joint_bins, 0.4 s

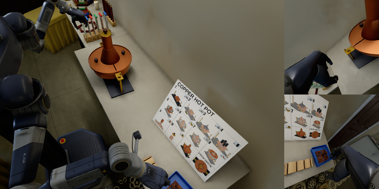R joints 101 73 -83 98 53 -68 35, 401 -555 972, 0 0 -100, 79 -61 0, 47, tips 15 16 124, 23 78 125, 6 78 125, -10 40 66, -21 39 59. L joints 91 54 -42 100 64 -99 -18, 371 505 1044, 0 1 -100, -100 0 0, 26, tips 15 -18 124, 15 -75 125, 6 -44 74, -10 -40 66, -21 -39 60. Torso joints 600. Base. Camera 287 -706 1741, 25 57 -79, 91 -41 -1

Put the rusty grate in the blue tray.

done
